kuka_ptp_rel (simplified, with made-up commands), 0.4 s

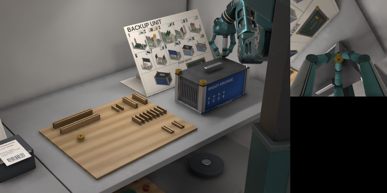R joints 14 57 65 34 -98 132, 658 -79 141, -1 0 -100, -68 -73 0, 20, tips 0 -18 150, 16 9 150, -15 9 151. Torso joints 587. Base. Camera -926 557 816, 87 -17 -46, -19 -98 -1

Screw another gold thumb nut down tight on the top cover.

PTP_REL {A1 -2.49, A2 -3.44, A3 7.82, A4 -14.74, A5 5.28, A6 21.75}
GRIP(21.7)
SET_thumb({thumb_x 0.0, thumb_y -13.2, thumb_z 6.3})
SET_index({index_x 18.5, index_y 10.1, index_z 10.2})
SET_middle({middle_x -18.9, middle_y 11.4, middle_z 10.5})
